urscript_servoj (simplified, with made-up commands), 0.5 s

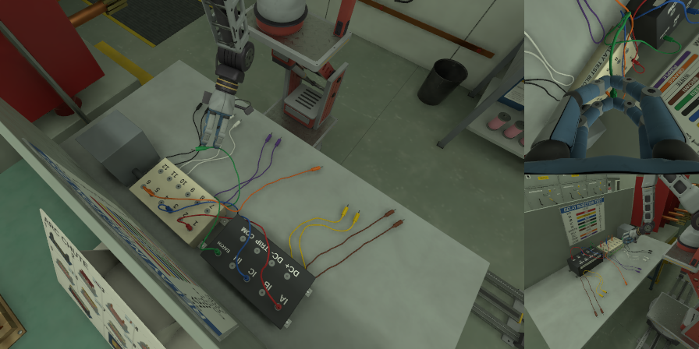R joints -14 47 145 0 -60 -31, 619 115 184, 72 18 -68, 44 63 63, 0, tips 18 -6 148, 18 4 144, -18 7 143, -18 -2 143. Torso joints 591. Base. Camera 862 500 830, -36 -28 -89, -64 77 1
servoj([-0.2414, 0.8265, 2.5331, 0.0002, -1.0465, -0.5356])
rq_move(255)
set_thumb([0.018, -0.006, 0.148])
set_index([0.018, 0.004, 0.144])
set_middle([-0.018, 0.007, 0.143])
set_ring([-0.018, -0.002, 0.143])
set_torso([0.591])
set_base([0.000, 0.000, 0.0000])

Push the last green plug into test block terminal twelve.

servoj([-0.1717, 0.8896, 2.5249, -0.0080, -1.2194, -0.2091])
set_thumb([0.019, 0.031, 0.121])
set_index([0.018, -0.038, 0.109])
set_middle([-0.018, -0.031, 0.114])
set_ring([-0.018, 0.035, 0.112])
